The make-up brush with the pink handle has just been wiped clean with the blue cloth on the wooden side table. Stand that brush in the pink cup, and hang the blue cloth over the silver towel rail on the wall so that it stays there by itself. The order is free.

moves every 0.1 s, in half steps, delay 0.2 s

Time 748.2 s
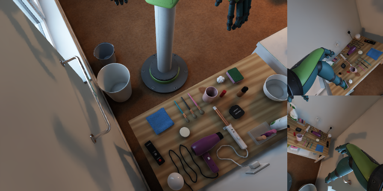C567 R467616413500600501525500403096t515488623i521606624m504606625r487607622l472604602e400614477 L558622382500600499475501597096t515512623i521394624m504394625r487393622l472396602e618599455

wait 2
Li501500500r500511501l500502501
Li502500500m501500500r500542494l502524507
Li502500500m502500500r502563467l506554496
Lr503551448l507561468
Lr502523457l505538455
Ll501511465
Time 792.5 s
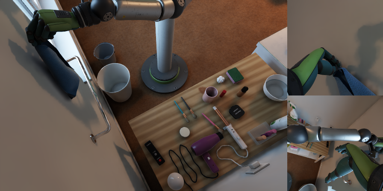C567 R467616413500600501525500403096t515488623i521606624m504606625r487607622l472604602e400614477 L411597342426550455543587526000t513460625i525454624m506450625r490457556l478458551e516637412

hold
hold
hold
hold
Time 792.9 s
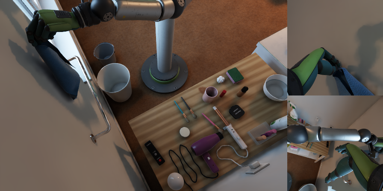C567 R467616413500600501525500403096t515488623i521606624m504606625r487607622l472604602e400615477 L411597342426550455543587526000t513460625i525454624m506450625r490457556l478458551e515637411

hold
hold
hold
hold
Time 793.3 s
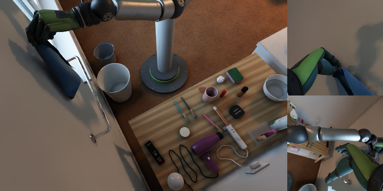C567 R467616413500600501525500403096t515488623i521606624m504606625r487607622l472604602e400615477 L411597342426550455543587526000t513460625i525454624m506450625r490457556l478458551e515637411

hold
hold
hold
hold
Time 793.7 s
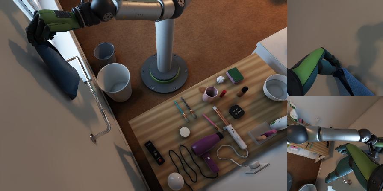C567 R467616413500600501525500403096t515488623i521606624m504606625r487607622l472604602e400614477 L411597342426550455543587526000t513460625i525454624m506450625r490457556l478458551e515637411

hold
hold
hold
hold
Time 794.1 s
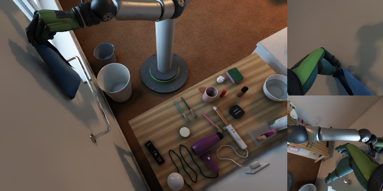C567 R467616413500600501525500403096t515488623i521606624m504606625r487607622l472604602e400614477 L411597342426550455543587526000t513460625i525454624m506450625r490457556l478458551e515637411

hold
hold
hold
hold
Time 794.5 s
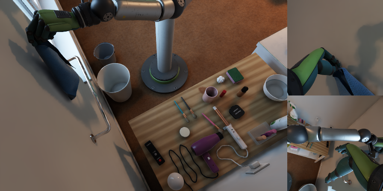C567 R467616413500600501525500403096t515488623i521606624m504606625r487607622l472604602e400614477 L411597342426550455543587526000t513460625i525454624m506450625r490457556l478458551e515637411

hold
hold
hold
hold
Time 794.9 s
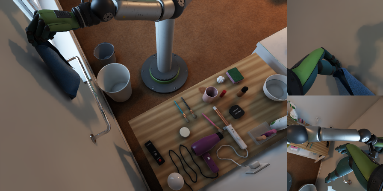C567 R467616413500600501525500403096t515488623i521606624m504606625r487607622l472604602e400614477 L411597342426550455543587526000t513460625i525454624m506450625r490457556l478458551e515637411

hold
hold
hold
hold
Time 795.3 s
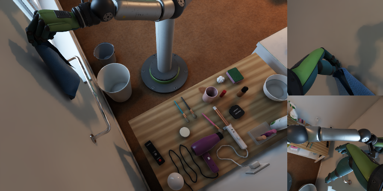C567 R467616413500600501525500403096t515488623i521606624m504606625r487607622l472604602e400614477 L411597342426550455543587526000t513460625i525454624m506450625r490457556l478458551e515637411

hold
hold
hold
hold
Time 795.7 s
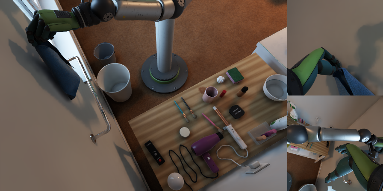C567 R467616413500600501525500403096t515488623i521606624m504606625r487607622l472604602e400614477 L411597342426550455543587526000t513460625i525454624m506450625r490457556l478458551e515637411

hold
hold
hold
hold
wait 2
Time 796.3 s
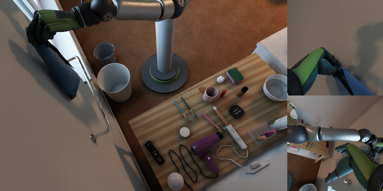C567 R467616413500600501525500403096t515488623i521606624m504606625r487607622l472604602e400614477 L411597342426550455543587526000t513460625i525454624m506450625r490457556l478458551e515637411

L500514500
L500530500e519520485
L500554498e527536478
L498570500e527552478
L498580502
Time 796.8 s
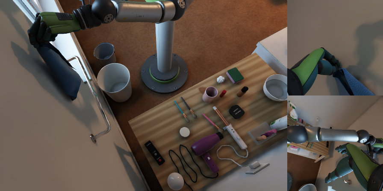C567 R467616413500600501525500403096t515488623i521606624m504606625r487607622l472604602e400615477 L411601342426550455543587526000t513460625i525454624m506450625r490457556l478458551e519642409

L498582500
L500580500
L500580500
L500578500500502502500
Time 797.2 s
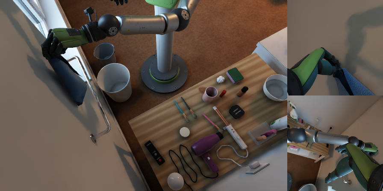C567 R467616413500600501525500403096t515488623i521606624m504606625r487607622l472604602e400615477 L410618342426550455543587526000t513460625i525454624m506450625r490457556l478458551e523655405

L500572500
L500574500498500504500
L500570502496500504500
L500572502496500504500
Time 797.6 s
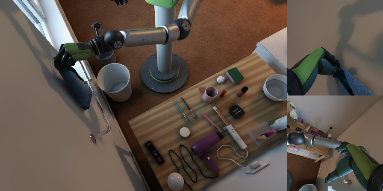C567 R467616413500600501525500403096t515488623i521606624m504606625r487607622l472604602e400615477 L410635342425549455542587525000t513460625i525454624m506450625r490457556l478458551e525669405

L500570500496500506500
L498572500
L500568500498500504500
L500554500498500504500
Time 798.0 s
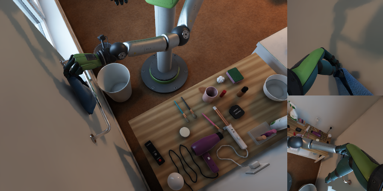C567 R467616413500600501525500403096t515488623i521606624m504606625r487607622l472604602e400615477 L410651342423545454538589523000t513460625i525454624m506450625r490457556l478458551e526681408

L500538500498500502500
L500520502
hold
hold
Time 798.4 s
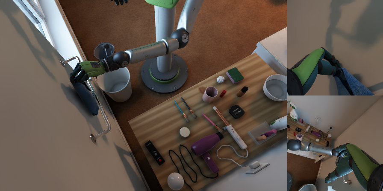C567 R467616413500600501525500403096t515488623i521606624m504606625r487607622l472604602e400614477 L410662342423543453537590522000t513460625i525454624m506450625r490457556l478458551e526687410

hold
hold
hold
hold
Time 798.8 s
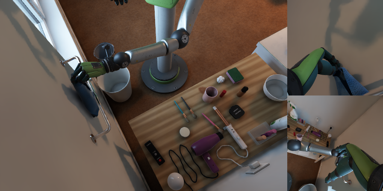C567 R467616413500600501525500403096t515488623i521606624m504606625r487607622l472604602e400614477 L410662342423543453537590522000t513460625i525454624m506450625r490457556l478458551e526687410

hold
hold
hold
hold
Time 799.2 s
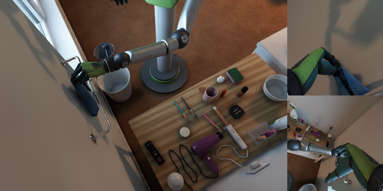C567 R467616413500600501525500403096t515488623i521606624m504606625r487607622l472604602e400614477 L410662342423543453537590522000t513460625i525454624m506450625r490457556l478458551e526687410

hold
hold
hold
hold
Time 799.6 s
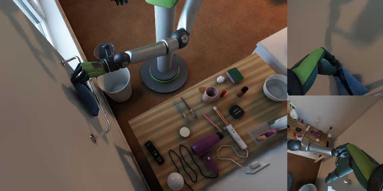C567 R467616413500600501525500403096t515488623i521606624m504606625r487607622l472604602e400614477 L410662342423543453537590522000t513460625i525454624m506450625r490457556l478458551e526687410

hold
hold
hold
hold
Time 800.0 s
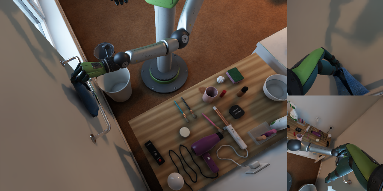C567 R467616413500600501525500403096t515488623i521606624m504606625r487607622l472604602e400614477 L410662342423543453537590522000t513460625i525454624m506450625r490457556l478458551e526687410

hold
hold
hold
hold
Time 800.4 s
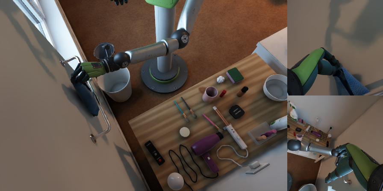C567 R467616413500600501525500403096t515488623i521606624m504606625r487607622l472604602e400614477 L410662342423543453537590522000t513460625i525454624m506450625r490457556l478458551e526687410

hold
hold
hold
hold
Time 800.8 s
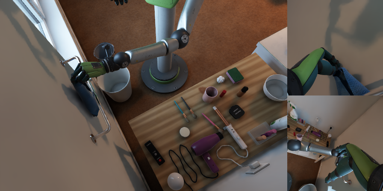C567 R467616413500600501525500403096t515488623i521606624m504606625r487607622l472604602e400614477 L410662342423543453537590522000t513460625i525454624m506450625r490457556l478458551e526687410

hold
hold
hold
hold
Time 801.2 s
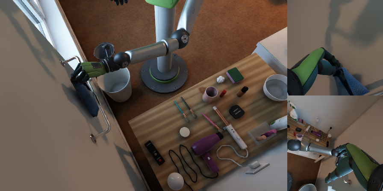C567 R467616413500600501525500403096t515488623i521606624m504606625r487607622l472604602e400614477 L410662342423543453537590522000t513460625i525454624m506450625r490457556l478458551e526687410

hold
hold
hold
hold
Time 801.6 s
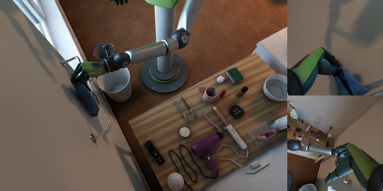C567 R467616413500600501525500403096t515488623i521606624m504606625r487607622l472604602e400614477 L410662342423543453537590522000t513460625i525454624m506450625r490457556l478458551e526687410

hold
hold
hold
L510502505498500502500
L525506512498498502500
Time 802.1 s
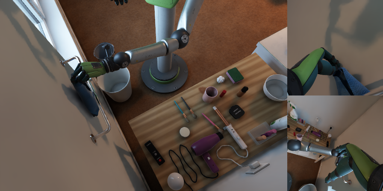C567 R467616413500600501525500403096t515488623i521606624m504606625r487607622l472604602e400614477 L410662342423543453537590522000t513460625i525454624m506450625r490457556l478458551e526687410

L542510521498496504500
L552512530496496506500
L558516532496496504500
L558518532496496504500
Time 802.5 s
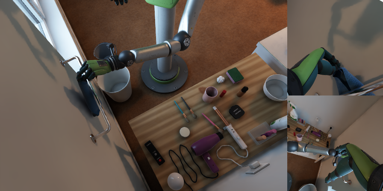C567 R467616413501600501525500403096t515488623i521606624m504606625r487607622l472604602e400615477 L418664346422539451533592521000t513460625i525454624m506450625r490457556l478458551e531699414

L556526530496496506500
L550534529496496506500
L540544521496496504500
L531550516496496504500
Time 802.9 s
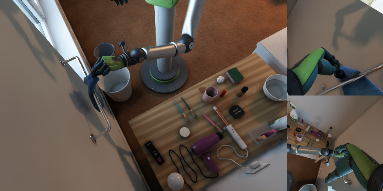C567 R467616413501600501525500403096t515488623i521606624m504606625r487607622l472604602e400615477 L431669353423535447529594520000t513460625i525454624m506450625r490457556l478458551e539714422

L523556512498496506500
L515558509498496504500
L507560508496496504500
L504562504
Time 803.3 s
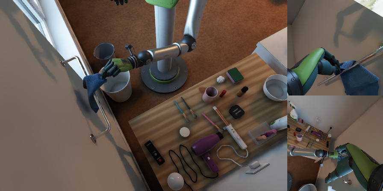C567 R467616413501600501525500403096t515488623i521606624m504606625r487607622l472604602e400615477 L436681356423532444526595519000t513460625i525454624m506450625r490457556l478458551e543723431

L502562502498498502500
L502560500498496504500
L500562502498496504500
L500560502498498502500
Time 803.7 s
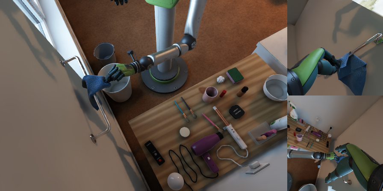C567 R467616413500600501525500403096t515488623i521606624m504606625r487607622l472604602e400615477 L437693356424529442523596517000t513460625i525454624m506450625r490457556l478458551e544726435

L502548500498498502500
L502534500498498502500
L500516502
L500506500
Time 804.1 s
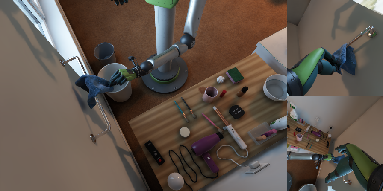C567 R467616413500600501525500403096t515488623i521606624m504606625r487607622l472604602e400614477 L437705356424526440520597516000t513460625i525454624m506450625r490457556l478458551e544730440

hold
hold
hold
hold
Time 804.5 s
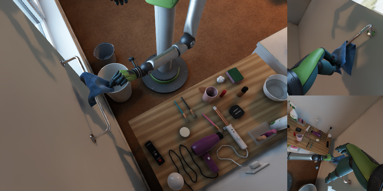C567 R467616413500600501525500403096t515488623i521606624m504606625r487607622l472604602e400614477 L437706356424526440520597516000t513460625i525454624m506450625r490457556l478458551e544730440

hold
hold
hold
hold
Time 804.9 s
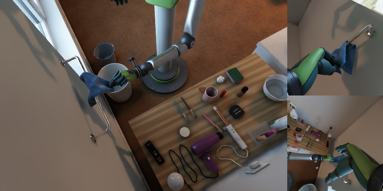C567 R467616413500600501525500403096t515488623i521606624m504606625r487607622l472604602e400614477 L437706356424526440520597516000t513460625i525454624m506450625r490457556l478458551e544730440

hold
hold
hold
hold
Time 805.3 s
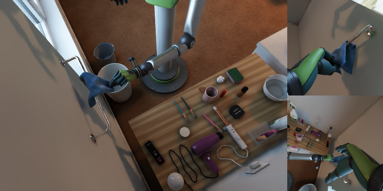C567 R467616413500600501525500403096t515488623i521606624m504606625r487607622l472604602e400614477 L437706356424526440520597516000t513460625i525454624m506450625r490457556l478458551e544730440

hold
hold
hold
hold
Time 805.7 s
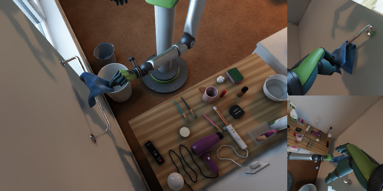C567 R467616413500600501525500403096t515488623i521606624m504606625r487607622l472604602e400614477 L437706356424526440520597516000t513460625i525454624m506450625r490457556l478458551e544730440

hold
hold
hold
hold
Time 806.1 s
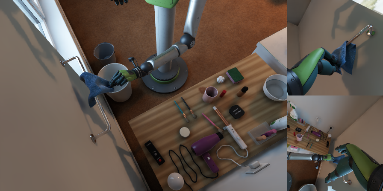C567 R467616413500600501525500403096t515488623i521606624m504606625r487607622l472604602e400614477 L437706356424526440520597516000t513460625i525454624m506450625r490457556l478458551e544730440

L498506500
L496514498
L494520498
L494522498
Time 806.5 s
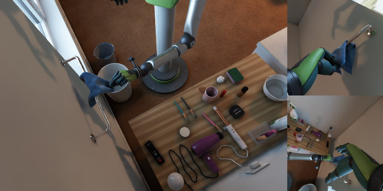C567 R467616413500600501525500403096t515488623i521606624m504606625r487607622l472604602e400614477 L437707356424526440520597516000t513460625i525454624m506450625r490457556l478458551e544730440

L496524496
L496524496
L496520498
L496516498
